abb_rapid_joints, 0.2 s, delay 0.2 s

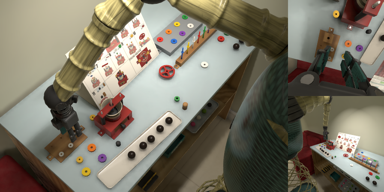R joints 116 -18 32 84 -36 -38 -27, 726 215 930, -1 0 -100, -100 7 1, 42. Torso joints 792. Base. Camera 146 552 2062, 33 -46 -83, -81 -58 0
MoveAbsJ [116.2,-17.5,31.5,84.0,-36.1,-38.1,-26.8], vmax, fine, tool0;
g_MoveTo 41.7;
Set_torso [792.0];
Set_base [0.0,0.0,0.0];

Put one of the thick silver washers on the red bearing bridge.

MoveAbsJ [104.3,-17.2,38.9,72.1,-50.6,-46.0,-19.0], vmax, fine, tool0;
Set_base [0.1,0.0,0.0];
